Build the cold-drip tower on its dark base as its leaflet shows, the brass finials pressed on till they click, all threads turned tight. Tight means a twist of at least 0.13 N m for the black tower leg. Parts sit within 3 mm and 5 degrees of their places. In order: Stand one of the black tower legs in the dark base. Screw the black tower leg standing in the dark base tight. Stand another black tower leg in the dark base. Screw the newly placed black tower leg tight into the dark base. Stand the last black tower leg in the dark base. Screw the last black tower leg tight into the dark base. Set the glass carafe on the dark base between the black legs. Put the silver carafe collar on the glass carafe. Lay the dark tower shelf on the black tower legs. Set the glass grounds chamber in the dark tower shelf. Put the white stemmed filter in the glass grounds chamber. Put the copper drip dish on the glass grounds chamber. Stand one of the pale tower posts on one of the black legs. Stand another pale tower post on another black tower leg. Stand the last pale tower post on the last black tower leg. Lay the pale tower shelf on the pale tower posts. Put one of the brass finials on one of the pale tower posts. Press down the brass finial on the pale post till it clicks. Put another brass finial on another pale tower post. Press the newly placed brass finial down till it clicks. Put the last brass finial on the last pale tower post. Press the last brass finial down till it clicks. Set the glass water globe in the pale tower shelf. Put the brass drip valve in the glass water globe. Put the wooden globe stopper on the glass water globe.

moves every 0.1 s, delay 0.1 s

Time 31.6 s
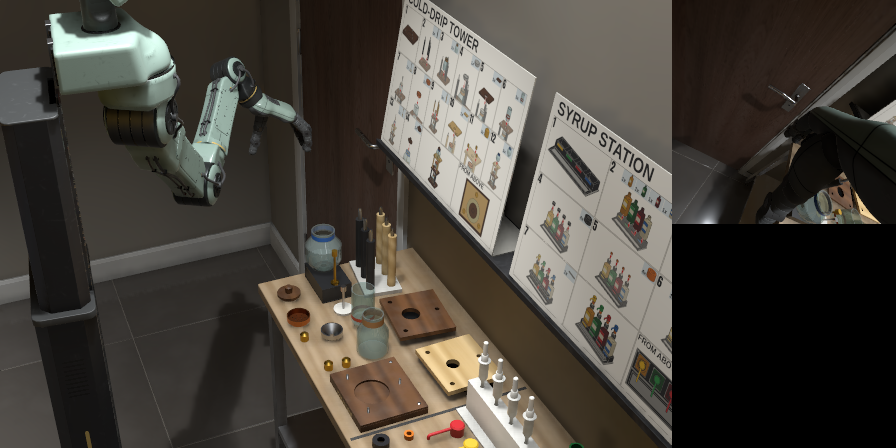C532 R458803833500600500596500528115t519487648i527625649m505626650r484626645e417779742

hold
Rm500498500
Ri497500500m500477498r500488501
Ri495500500m501448482r500451492
Ri493500499m502435455r502429465
Rm502452449r503438437
Rm502478463r503470443
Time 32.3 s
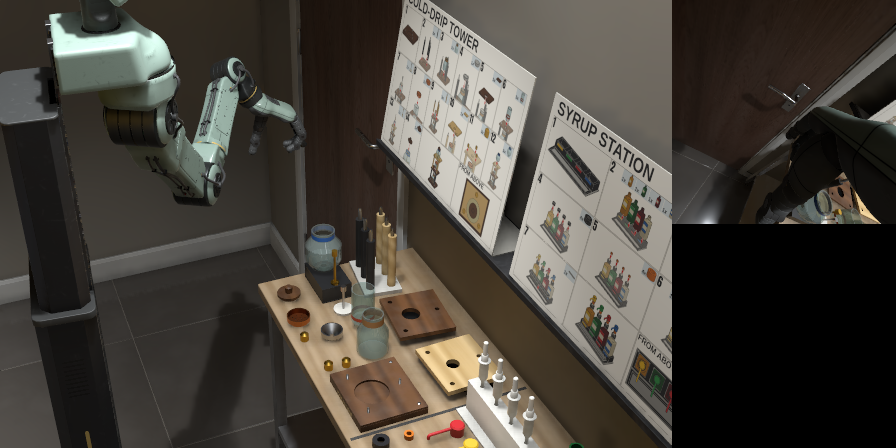C532 R458803833500600500596500528087t519487648i521623649m506564620r484564626e417779742

hold
Rm501498492r500500491
Ri499500500m500500494r500500498
R494500499500499500500t500503501i500497500
R485501498500498500500t500507501i500494500
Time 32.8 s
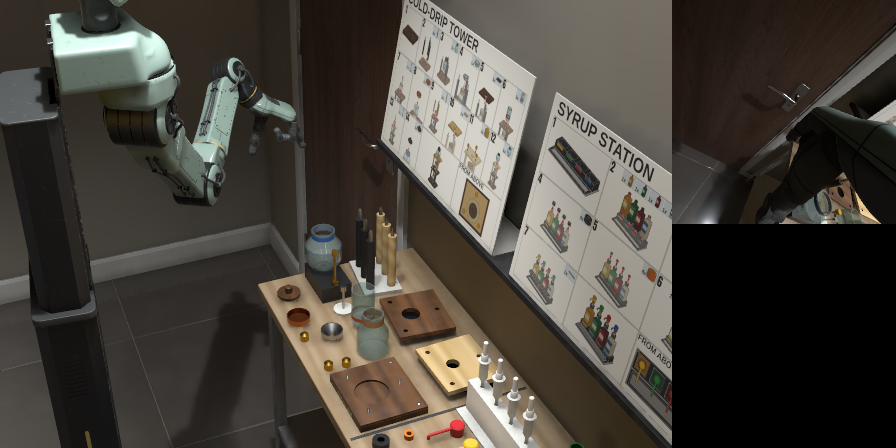C532 R458803833500600500596500528080t520487647i520620650m508553591r486548580e417779742

R472503497500497500500t500510501i500491500
R459504496500496500500t500511501i500490500
R450504495500494500500t500511500i500490500
R447505494499493500500t500511500i500489500
R446505494499493500500t500510500i500489500
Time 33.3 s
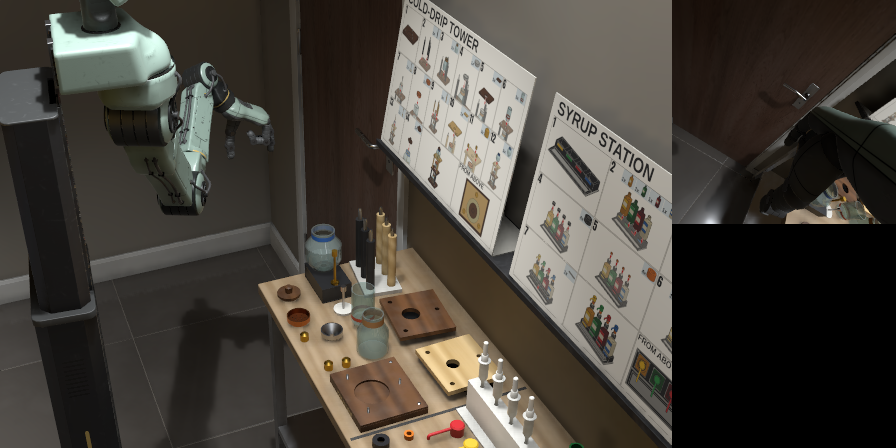C532 R437805831500600500593500536058t520502649i520606650m508553590r486548580e409783738

R447505495500493500500t500510500i500489500
R447505495500493501500t500510500i500489500
R446505494499492501500t500509500i500489500
R446505495499492501500t500509500i500489500
R447504495500492501500t500510500i500495500
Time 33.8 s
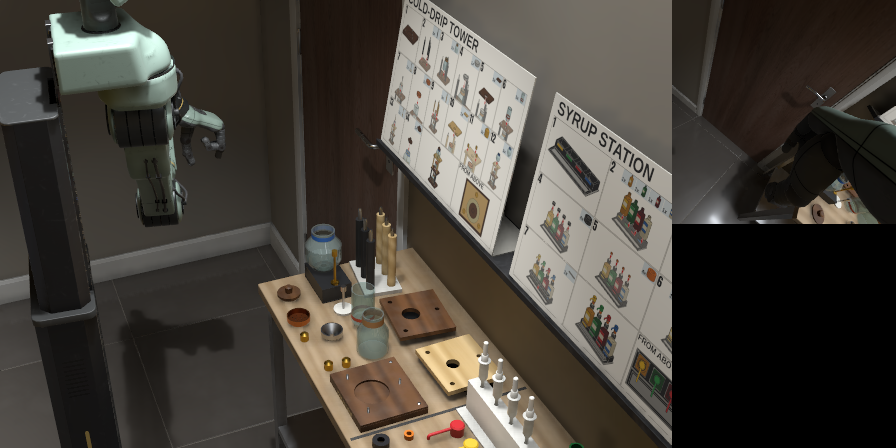C532 R407808828501600500587499549035t520517649i520589650m508553590r486548580e397786733

R447504495500491501500t500510500i500496500
R447504495500490500500t500502499i500495499
R447504495500490500500t501511498i502484497m500500497r500500497
R448505494500491501500t500501500i500499500m500499500r501500500
R453504495500491501500t500503500i500499500m500500501
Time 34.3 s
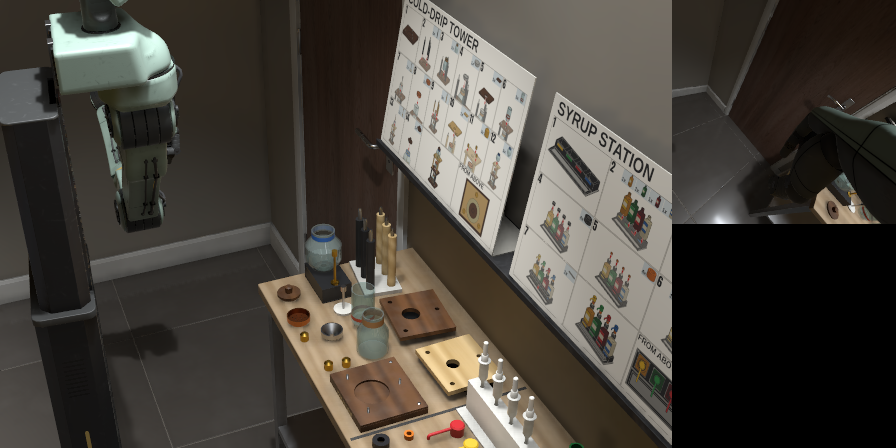C532 R378810825501600500577499564016t520529648i521576649m508553588r486548579e386787729

R460503496500492501500i498508502m500500502r500500501
R470502497500494501500
R480501498500495501500i499504500
R489500499
R496500500
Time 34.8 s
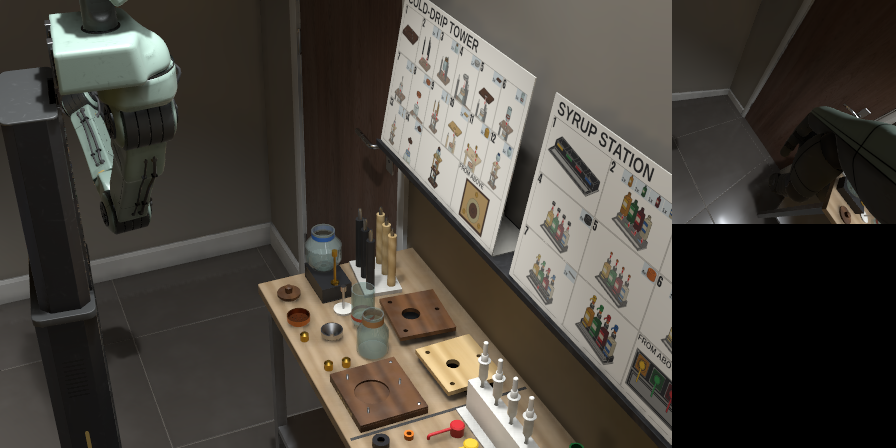C532 R360812824501600500569500573019t520529648i520583650m508553590r487548579e379786727

hold
hold
hold
B500500499
B500500495
B500500490
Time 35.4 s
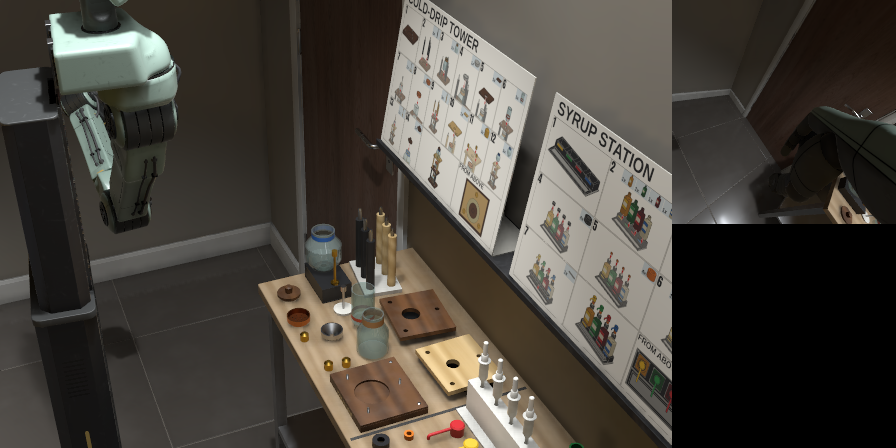C532 R360812824500600500569500573019t520529648i520583650m508553590r487548579e379786727

B500500484
B499500479
B499500475
B499500470
R501500500 B499500465
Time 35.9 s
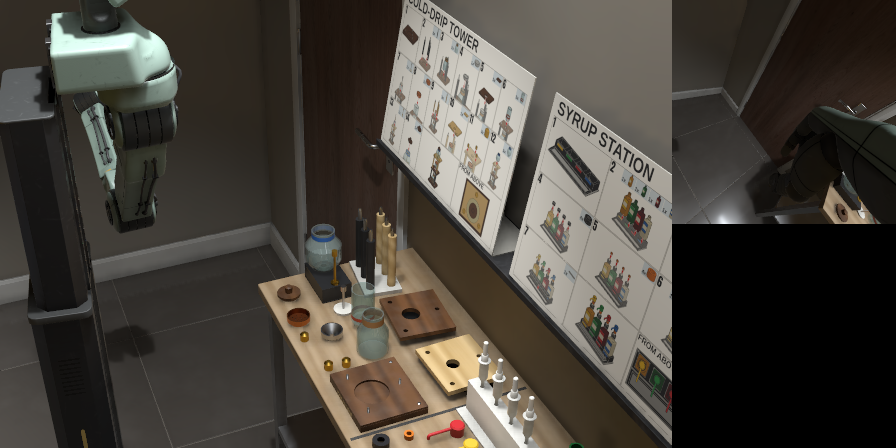C532 R370812825500600500573500568019t520529648i520583650m508553590r487548579e382786728

B499500462
B499500458
B499500453
B499500449
B499500447
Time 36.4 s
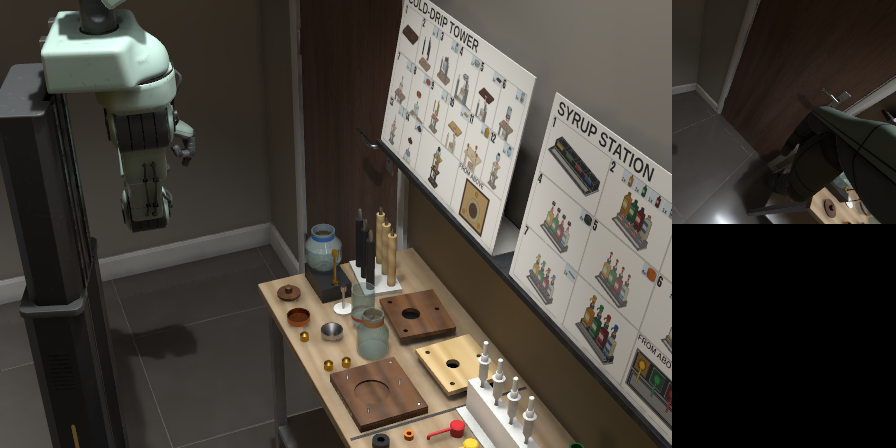C532 R394812826500600500583500556019t520529648i520583650m508553590r487548579e391786728

B498500444
B498500440
B499500438
R501499499 B499500436
B498500434
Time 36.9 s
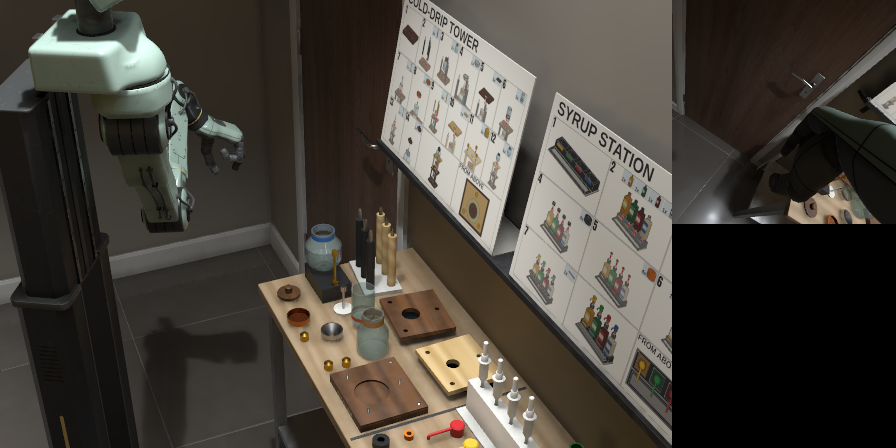C532 R427812820500600500593500536019t520529648i520583650m508553590r487548579e403786725

B498500433
R499500500 B498500432
B498500431
B498500431
B498500431
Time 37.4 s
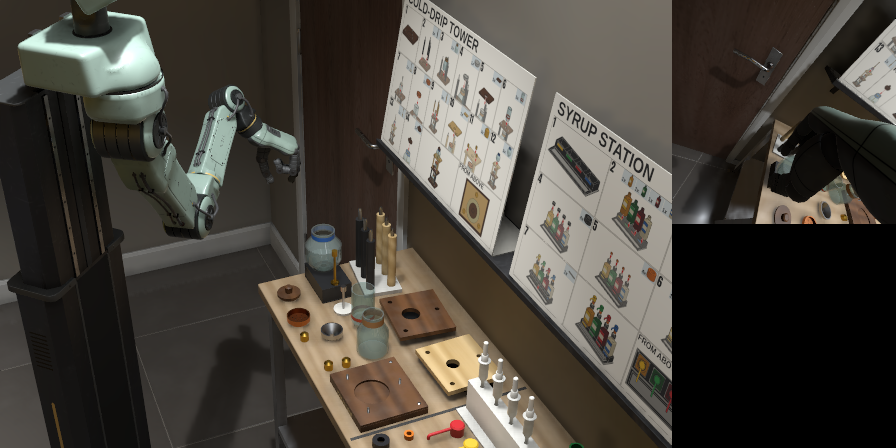C532 R464812804500600500599500511019t520529648i520583650m508553590r487548579e416786719

B498500430
B499500431
B499500433
B498500435
B498500436
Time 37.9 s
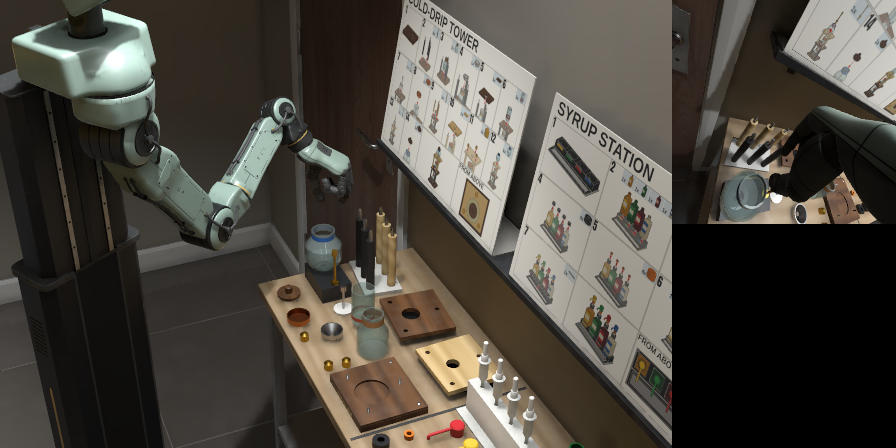C532 R496812779500600500599500484019t520529648i520583650m508553590r487548579e427786709

B498500438
B498500440
B499500443
B499500447
B498500451
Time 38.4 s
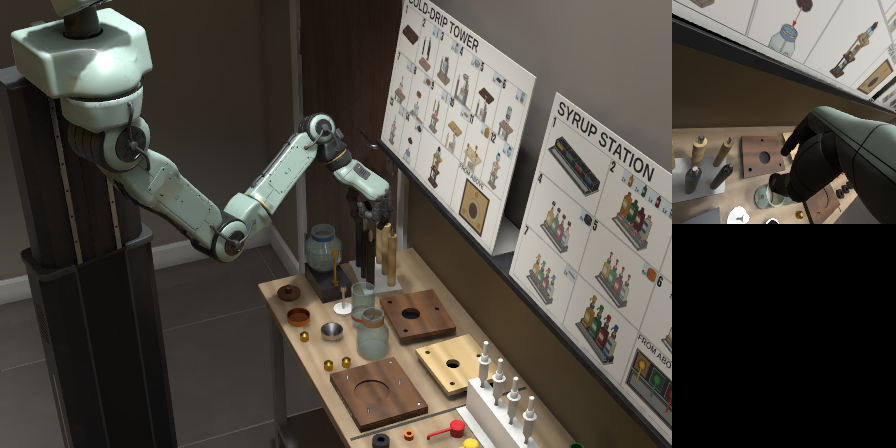C532 R518812750500600500592500461019t520529648i520583650m508553590r487548579e435786699

B498500454
R499500501 B499500458
B499500462
R500500500 B499500466
B500500470
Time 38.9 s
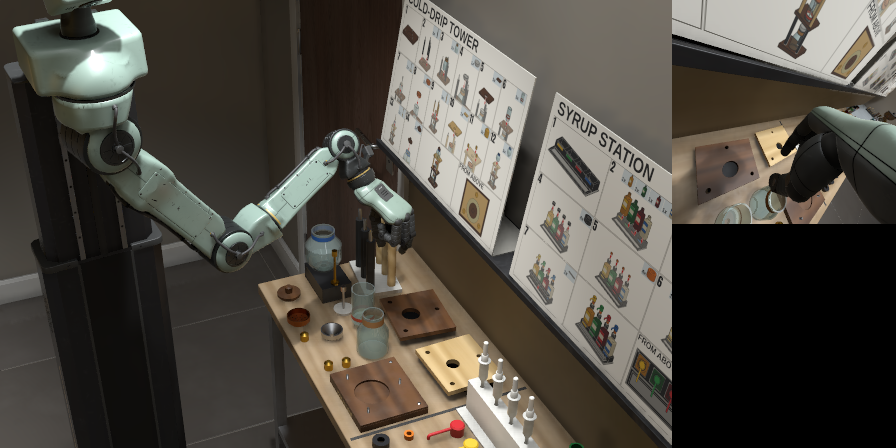C532 R529812727500600500584500446019t520529648i520583650m508553590r487548579e438786690

B500500475
B499500480
B499500485
R499500502 B500500490
hold
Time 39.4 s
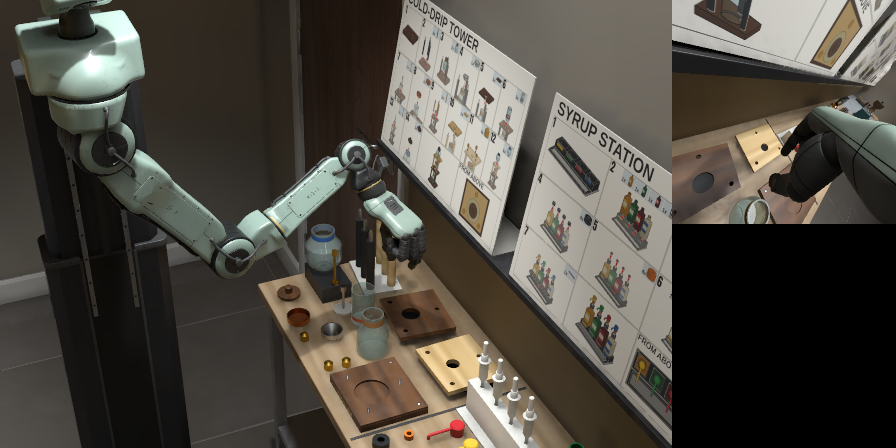C532 R533812713500600500579500439019t520529648i520583650m508553590r487548579e439786685

B496500499
B486500500
B473500500
B462500500
B453500500
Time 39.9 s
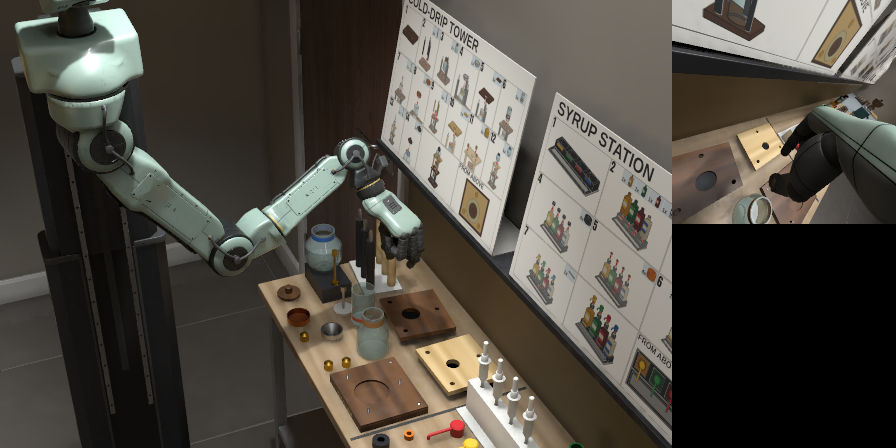C532 R532812717500600501578500438019t520529648i520583650m508553590r487548579e437786690

B449500500
B449500500
B453500500
B460500500
B470500500
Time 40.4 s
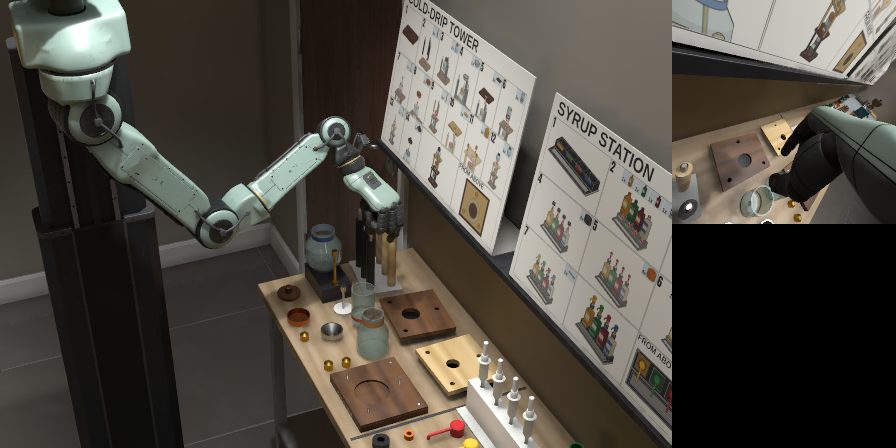C532 R522812743500600500578500438019t520529648i520583650m508553590r487548579e428786715

B483500500
hold
hold
hold
hold
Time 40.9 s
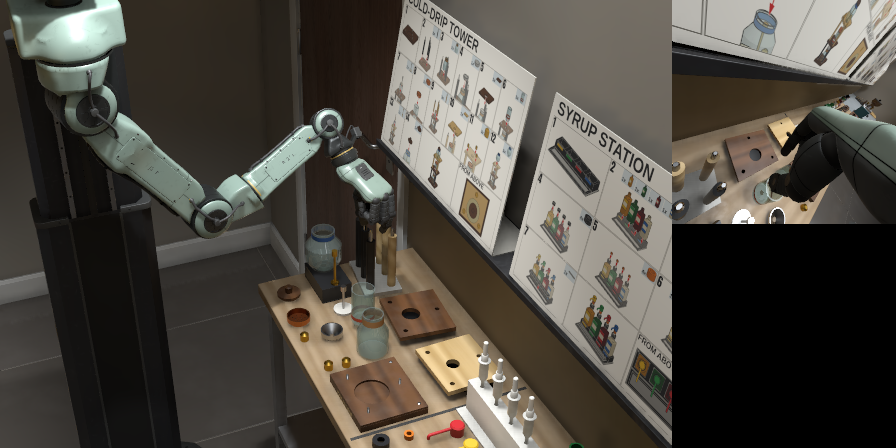C532 R519812751500600500578500438019t520529648i520583650m508553590r487548579e424786723

hold
hold
hold
hold
R500503507500498500500
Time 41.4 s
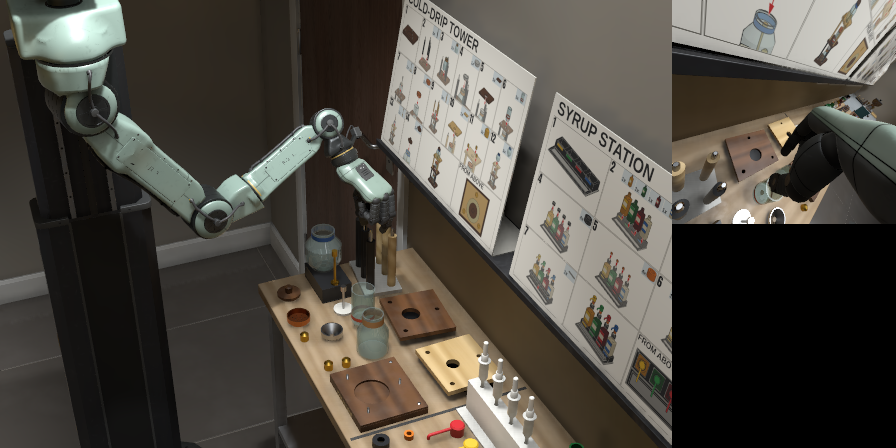C532 R519812751500600500578500438019t520529648i520583650m508553590r487548579e424786723

R499507517500495500500
R498512528500492500500
R497516534500489500500
R498516532500489500500
R498515527500491500500
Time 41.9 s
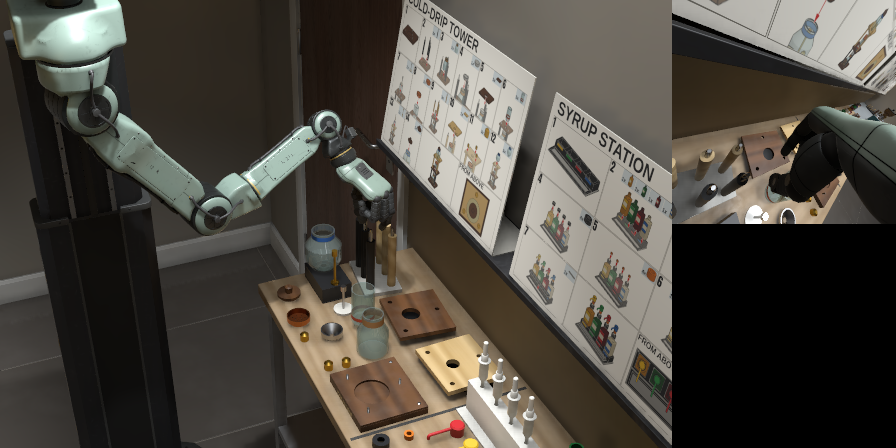C532 R518817762500600500585500447020t520529648i520583650m508553590r487548579e423785726

R498513518501494499500
R499510510501497499500
R499506503501499500500
hold
R500500499
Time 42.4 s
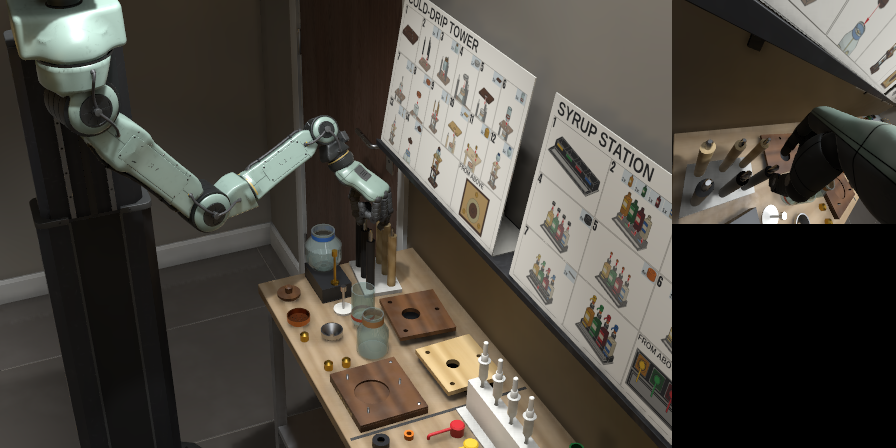C532 R517823771500600500590500456020t520529648i520583650m508553590r487548579e422785728

hold
hold
hold
hold
R501506498
R502512497
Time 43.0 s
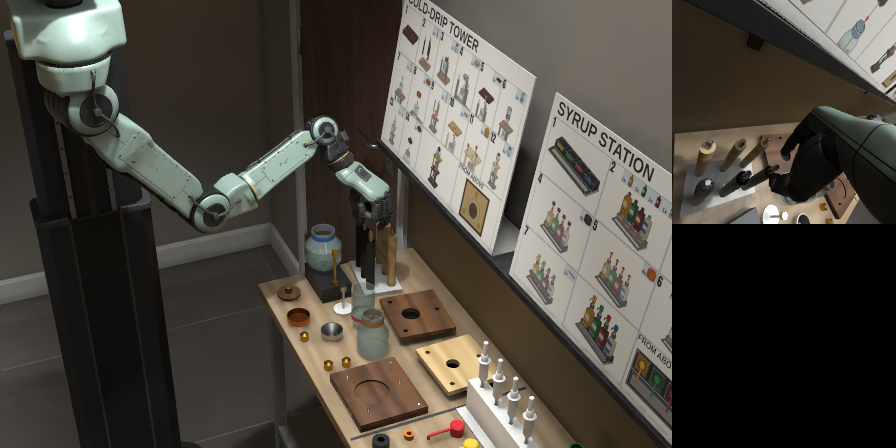C532 R517823771500600500590500456020t520529648i520583650m508553590r487548579e422785728

R502516498
R501518500
R500518500
R499518500
R499515500
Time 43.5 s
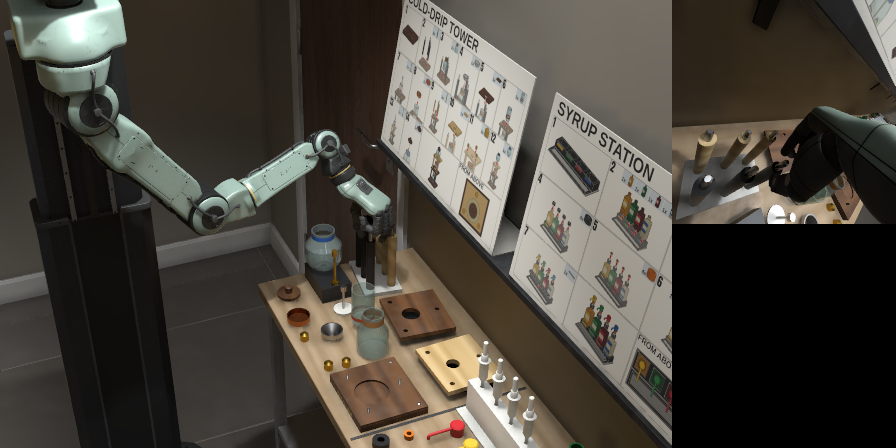C532 R518833770500600500590500456020t520529648i520583650m508553590r487548579e421786727

R500511500
R500506500
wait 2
Rt499501500i500499500
Rt499504500i500496500
hold
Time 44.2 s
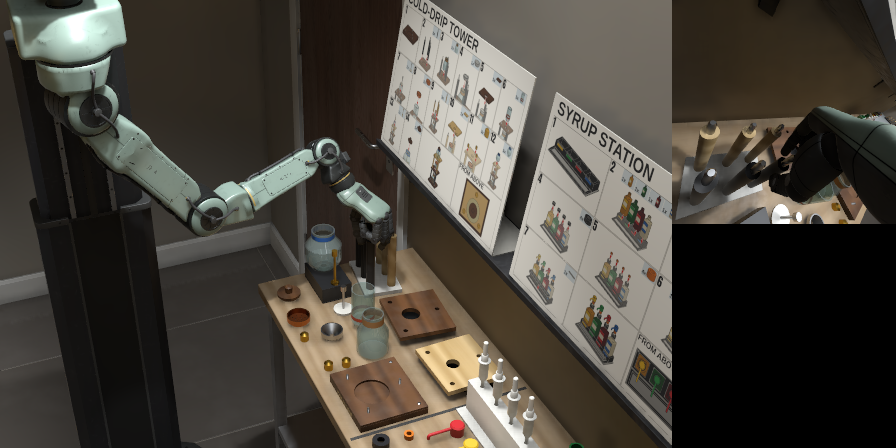C532 R518837770500600500590500456019t520529648i520583650m508553590r487548579e421787727

Rt500504500i500496500
Rt500503500i500496500
Rt500503500i500496500
Rt500503500i500496500
Rt500503500i500495500
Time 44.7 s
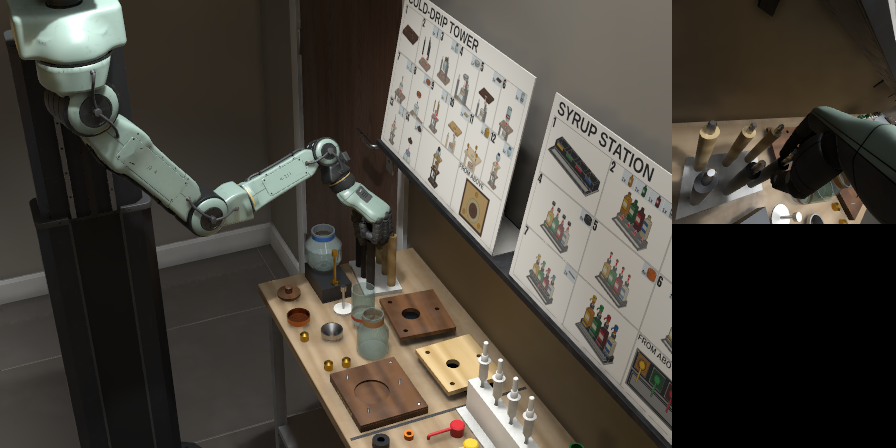C532 R518837770500600500590500456011t519535648i520577650m508552590r487548579e421787727

Rt500503500
Rt500499500i500499500
Rt501505499i501495499m500500499r500500499
Rt501511497i502490497m500499496r500500497
Rt501515496i502486495r500500496
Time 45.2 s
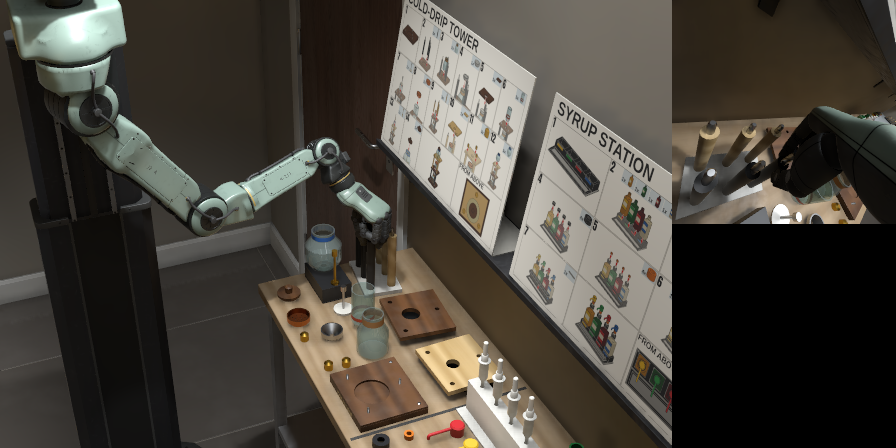C532 R518837770500600500590500456008t520536648i521574650m508552589r487548579e421787727

Rm500500496
Rt502515496i502486496m500500496r500500497
Rm500500496r500500497
Rm500500496r500500497
R500498500m500500496r500501497
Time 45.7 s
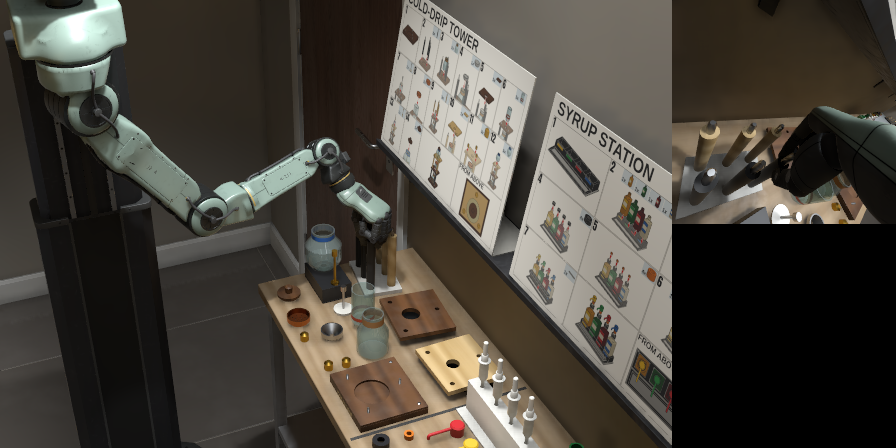C532 R518837770500600500590500456006t519538648i521573650m508552583r487548573e421787727

R500492500i502486495m500500496r500501497
R500484500
R501480497m500501497r500501497
R503479491
R508481479
